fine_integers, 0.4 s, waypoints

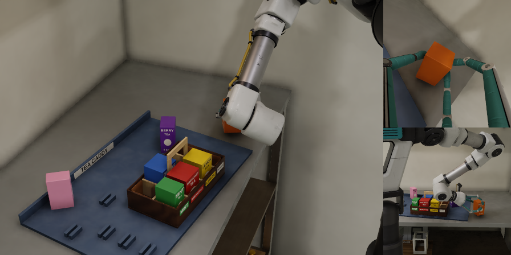R 197 -602 80, 0 -91 -42, -100 0 1, 44, tips 0 -54 200, 14 8 200, -13 7 199. Base. Camera 445 659 869, -7 -83 -55, -100 9 0
19695,-60162,7984,15254,-15118,9673,4388,0,-5378,19983,1410,781,19977,-1316,743,19919,0,0,0

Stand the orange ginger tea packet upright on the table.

19991,-60154,6318,15226,-14980,9716,2898,0,-4676,19964,1163,345,19859,-1064,395,19827,20,-30,6
